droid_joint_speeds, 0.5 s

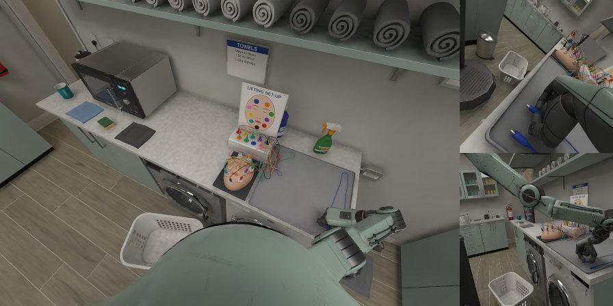R joints 60 41 34 27 -98 -135, 408 -414 9, 3 -3 -100, 30 95 -2, 0, tips 22 43 128, 24 69 130, 8 52 83, -13 48 74. Torso joints 839. Base. Camera 104 8 912, 60 7 -80, 11 -99 0

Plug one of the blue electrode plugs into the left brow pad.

[0.00, -0.06, 0.21, 0.01, -0.13, 0.07, 1.00, 0.000, 0.002, 0.000, 0.001, -0.002, 0.000, 0.000, 0.000, -0.010, 0.000, 0.003, -0.009, 0.000, 0.000, 0.000, 0.000]
